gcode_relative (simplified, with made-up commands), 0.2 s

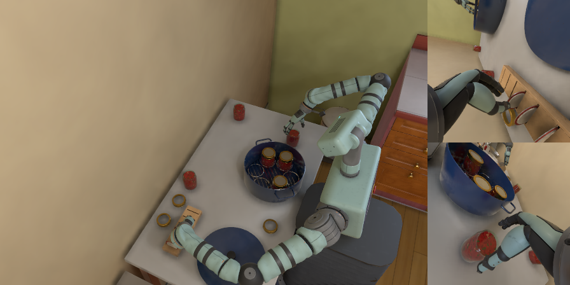R 348 -354 951, 0 -1 -100, 63 78 0, 81, tips 12 -11 103, 18 87 105, 4 89 105. L 604 352 924, 49 -1 -87, 2 100 0, 21, tips 12 -22 104, 18 -56 105, 4 -56 105. Base. Camera 105 937 2345, 32 -57 -76, -90 -44 -4

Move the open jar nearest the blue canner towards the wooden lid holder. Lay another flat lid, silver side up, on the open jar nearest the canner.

T1 G91 G1 X0.0 Y0.4 Z-13.4 A0.0 B0.0 C0.0 S68.5
T1 M100 (thumb) 0.0 12.9 0.5
T1 M100 (index) 0.0 -9.5 0.6
T1 M100 (middle) 0.0 -8.2 0.0
T2 G91 G1 X2.0 Y-0.4 Z-12.7 A0.5 B-0.2 C0.5 S12.7
T2 M100 (thumb) -0.1 -5.3 0.0
T2 M100 (index) 0.1 5.2 0.1
T2 M100 (middle) 0.0 5.2 -0.1
